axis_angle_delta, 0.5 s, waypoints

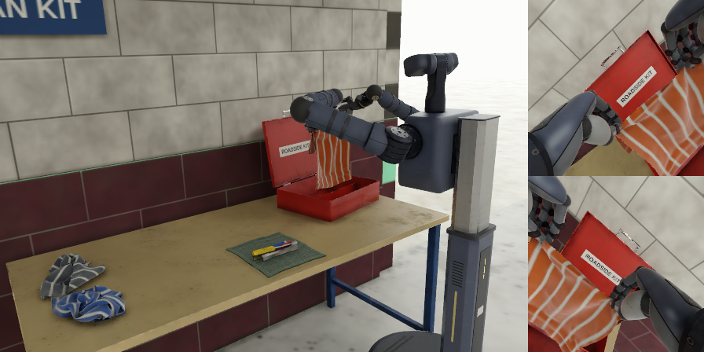R 581 -113 395, 29 5 -96, 94 17 29, 0, tips 15 46 122, 19 59 126, 4 55 124, -13 50 121, -28 52 109. L 582 69 397, 29 -5 -95, -94 19 -30, 0, tips 12 -45 122, 17 -56 126, 3 -56 126, -12 -49 122, -27 -50 109. Base. Camera -755 1467 697, 75 -61 -25, -64 -77 -4

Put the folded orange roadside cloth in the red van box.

right position: 16.2 -3.7 -1.2; rotation: 0.14 -0.48 0.86 5.6; thumb: 0.3 2.4 -1.2; index: 0.1 -2.0 -0.8; middle: 0.0 -0.7 -0.3; ring: 0.0 0.0 0.0; little: 0.0 0.0 0.0
left position: 15.0 -3.7 -1.6; rotation: -0.16 -0.49 0.86 5.6; thumb: 0.7 -2.3 -1.2; index: 0.2 1.8 -0.8; middle: 0.1 0.9 -0.4; ring: 0.0 0.0 0.0; little: 0.0 0.0 0.0
base: 0.0 0.0 0.0
